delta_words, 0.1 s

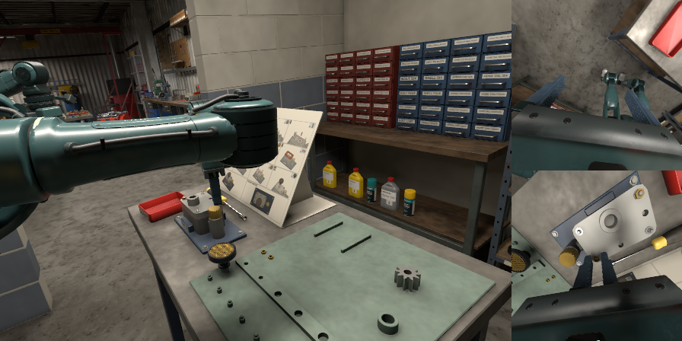R -128 294 672, 0 100 0, -26 0 97, 17. L -586 163 815, 0 100 0, 82 0 -58, 110. Base. Camera 376, -3 33 94, 99 10 0

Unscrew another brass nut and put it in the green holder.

R right 0 cw 28 L right 0
